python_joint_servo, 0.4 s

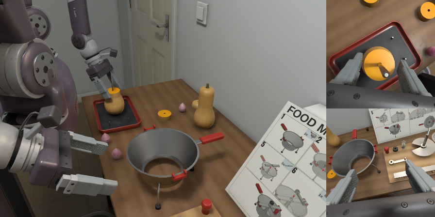R joints 124 6 48 138 65 51 -10, 167 -313 234, 84 -2 -55, -5 -100 -5, 94. L joints 31 -1 71 111 108 27 -4, 291 214 116, 32 -31 -89, -70 -72 0, 70. Torso joints 763. Base. Camera 138 -673 574, 33 78 -52, 92 -39 0
right.servo_j([2.160, 0.105, 0.845, 2.401, 1.142, 0.891, -0.174])
right.gripper.move(0.094)
left.servo_j([0.536, -0.022, 1.245, 1.945, 1.889, 0.475, -0.061])
left.gripper.move(0.070)
torso.move(0.763)
base.move(0.000, 0.000, 0.000)

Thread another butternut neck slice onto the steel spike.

right.servo_j([2.158, 0.105, 0.845, 2.400, 1.143, 0.891, -0.174])
left.servo_j([0.470, -0.037, 1.045, 2.080, 1.821, 0.439, 0.115])
